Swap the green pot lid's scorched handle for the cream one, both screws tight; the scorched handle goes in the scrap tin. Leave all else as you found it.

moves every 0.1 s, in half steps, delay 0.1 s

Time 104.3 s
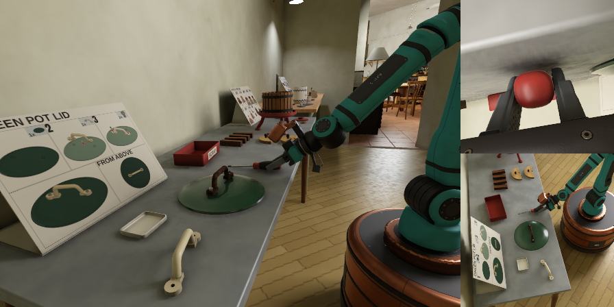C516 R533577461423556530464500407032

hold
R501506502499500496518
hold
hold
hold
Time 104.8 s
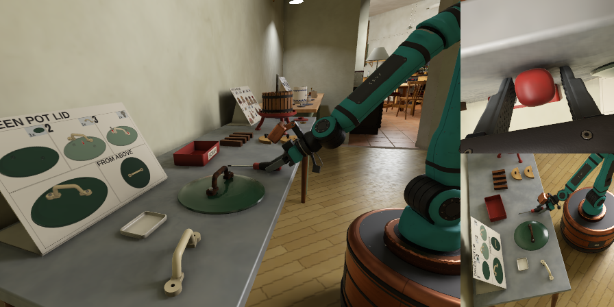C516 R533578461423557529464500407050

hold
hold
R501482502
R501460502
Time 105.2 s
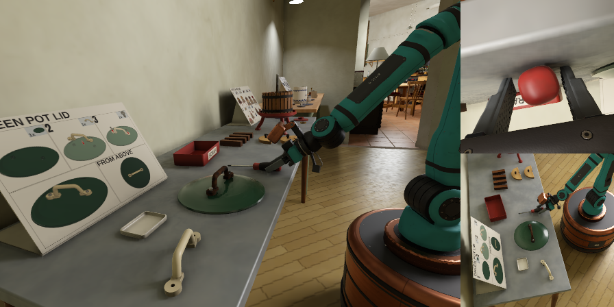C516 R533578461424558529464500407050

R503430501
R502412499
R499416498499498498474
R493444492498492494500
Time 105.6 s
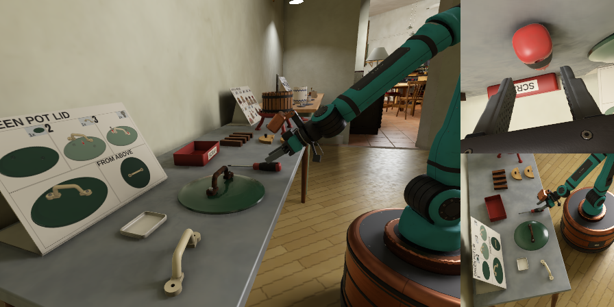C516 R533567462424558529464500407050

R489472489497486493500
R487482488497482491500
R487482487497482491500
R486484489497484490500
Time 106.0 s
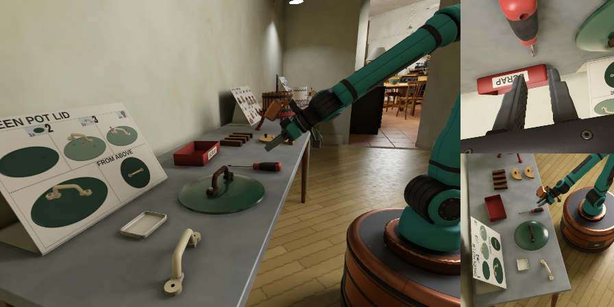C516 R531558460425562523471500404024

R487484489498484492500
R486488487498482490500
R484496485499480488500
R483502483499476486500
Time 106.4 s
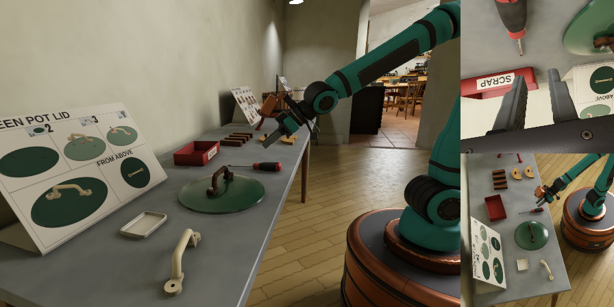C516 R528555458427566514482500402024

R479506481500474484500
R475504475498468480500
R468506468498458474500
R457506459503442466500
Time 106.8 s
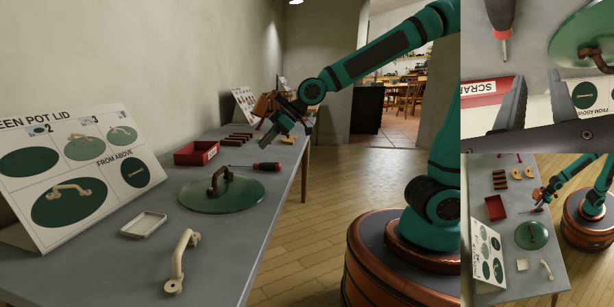C516 R523555453434576500501501400024

R446506453508428458500
R443508453515422454500
R442508456519420454500
R444506458525420457500
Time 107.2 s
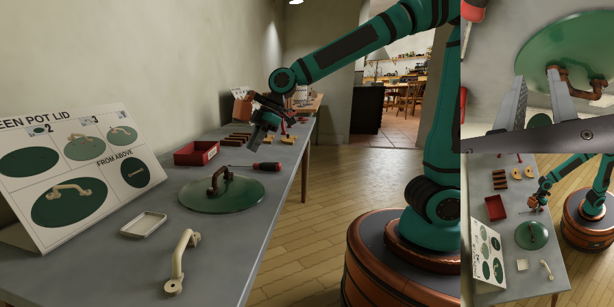C516 R515556446457589483540501408024

R444504462530420462500
R441504465536422467500
R444506471536430474500
R459512478529450481500
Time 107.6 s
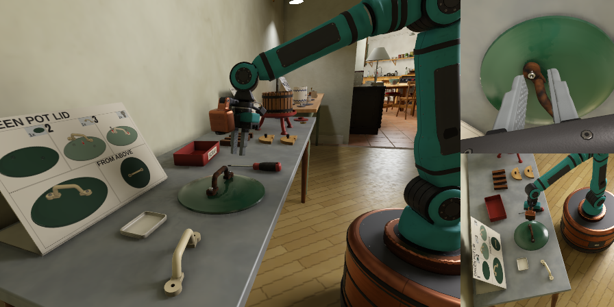C516 R504557439490599488581501441024

R477516488517470490500
hold
hold
hold
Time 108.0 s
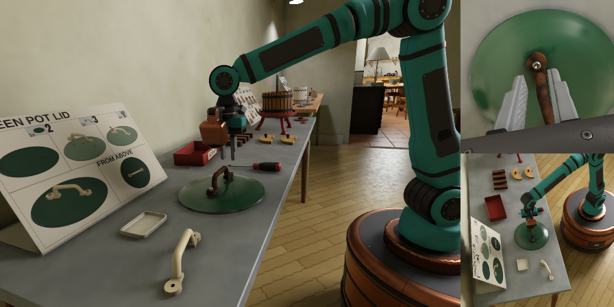C516 R498559436500600500593500463024

R502522499500500500500
R502542499
R502554499
R503548501
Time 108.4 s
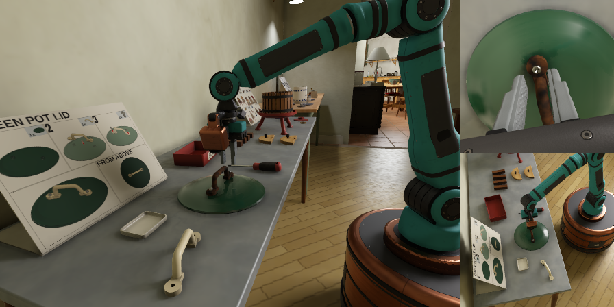C516 R498565435500600500593500463024

R503536501
R500522500
R502510499
R502504499
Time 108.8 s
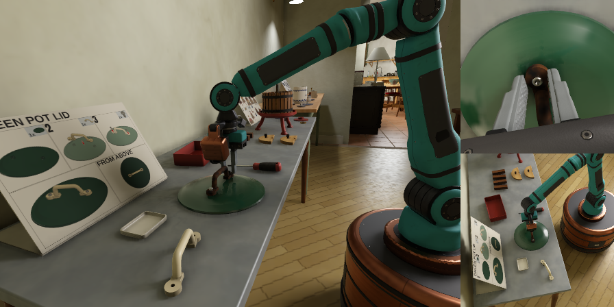C516 R497570436500600500593500463024

hold
R502500499500500500476
hold
hold
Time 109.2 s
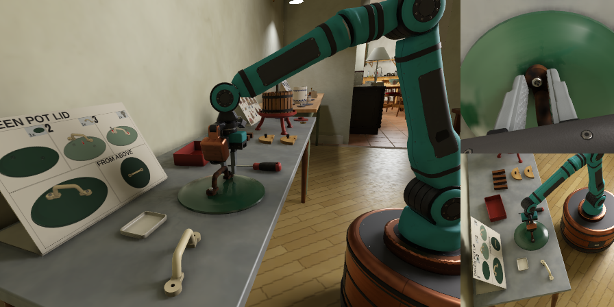C516 R498571435500600500593500463010

hold
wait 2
R503490501
R503480501
R502480499
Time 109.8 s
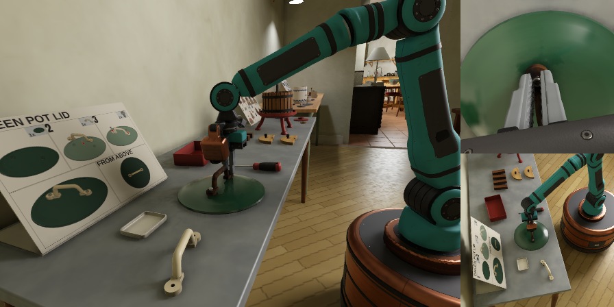C516 R498569436500600500593500463010

R500490500
hold
hold
hold
R502470499
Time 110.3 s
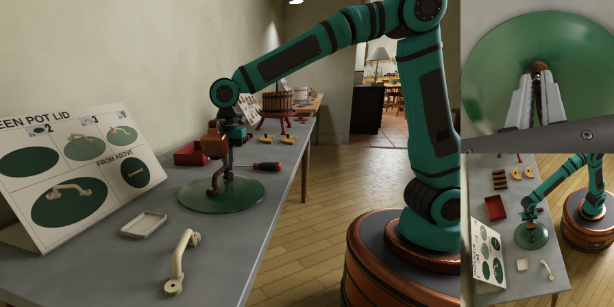C516 R498568436500600500593500463010

R500442494
R491432461500496500500
R482450423500492500500
R472472391500488500500
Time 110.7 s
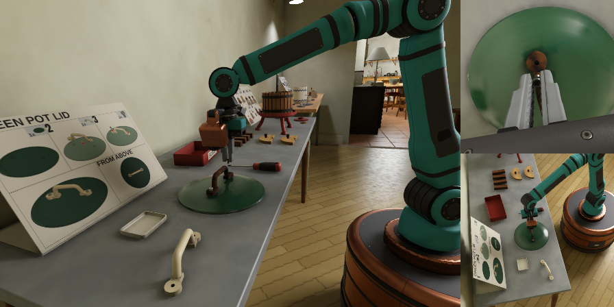C516 R497559434500600500593500463010

R469488379500486500500
R468500373498486501500
R469502373498486501500
R468502374498486501500
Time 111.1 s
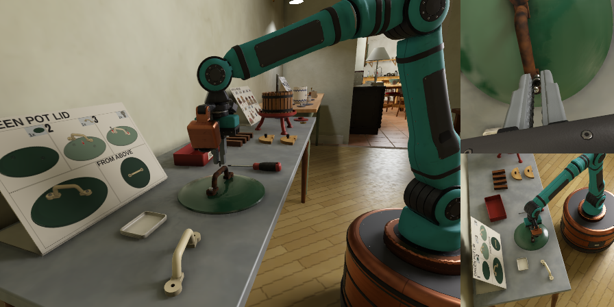C516 R490556409500600501596500472010

R467500372498486501500
R466502372498486500500
R467502372498488500500
R468508374500488500500
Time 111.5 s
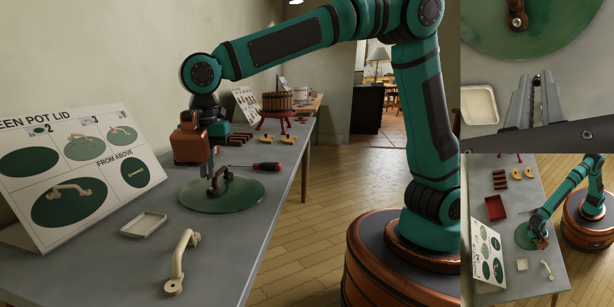C516 R485555388500600500598500480010

R470516381500488500500
R480540416498490500500
R490558457
R497546488
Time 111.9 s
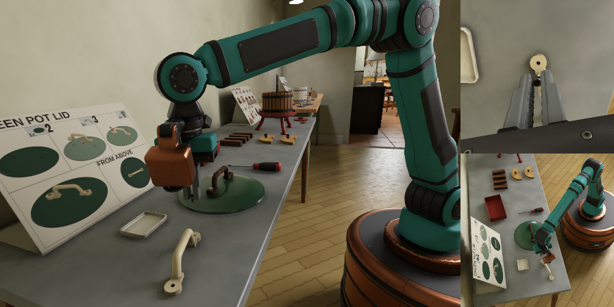C516 R479559366501600501599500488010

R500522498
R502504502
hold
hold
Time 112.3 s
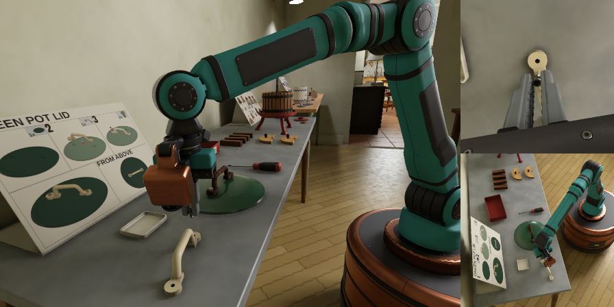C516 R478564364500600500599500488010

R502510500
R502520500
R502536500
R502546502
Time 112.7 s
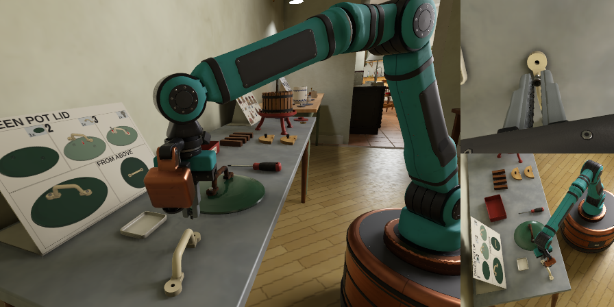C516 R479566364500600500599500488010

R502546500
R502536502
R502522500
R500514502
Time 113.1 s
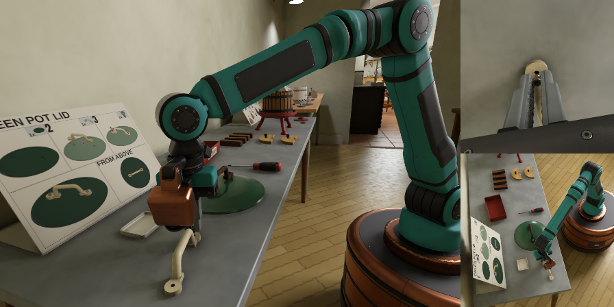C516 R479574364500600500599500488010

R502510500
hold
R502504500
hold
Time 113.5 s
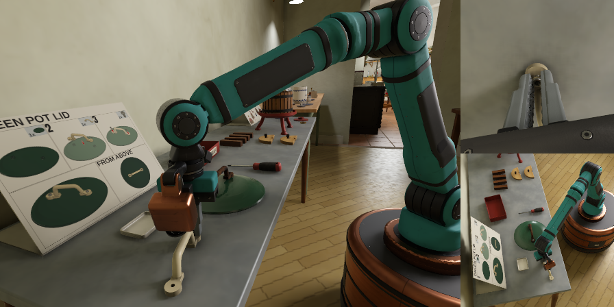C516 R479576364500600500599500488010

hold
hold
R502504502
R502506502
hold
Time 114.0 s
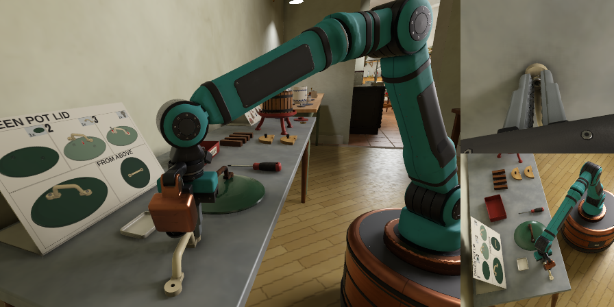C516 R479577364500600500599500488010

R500502500500500502512
hold
hold
hold
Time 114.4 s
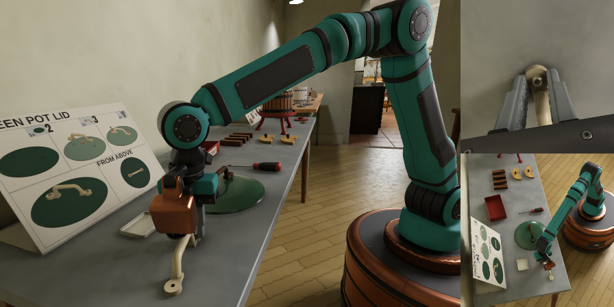C516 R479577364500600500599500488022

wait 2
R502486502
R502466502
R502428500
R502402504500506500503
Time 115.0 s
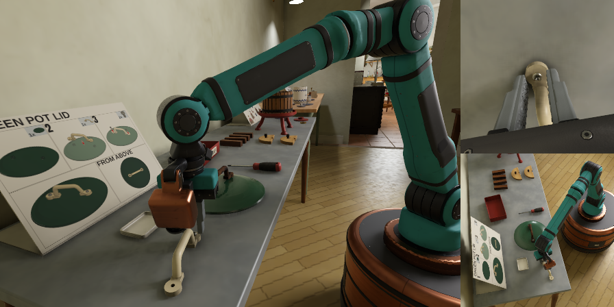C516 R479573364499600500599501488022

R504406516500538500500
R506436533500576500500
R507470544500602498500
R509488548500610500500
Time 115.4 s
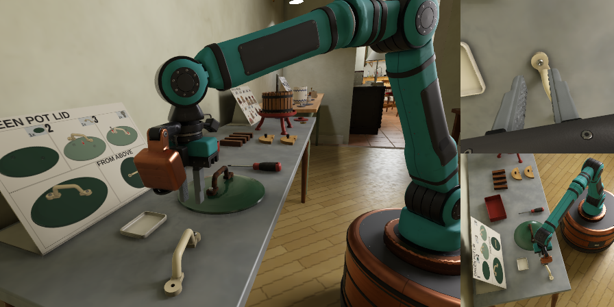C516 R479558368500600500591500458025

R509500548500612500500
R511502546500612500500
R509500549500614500500
R510500549502614501500
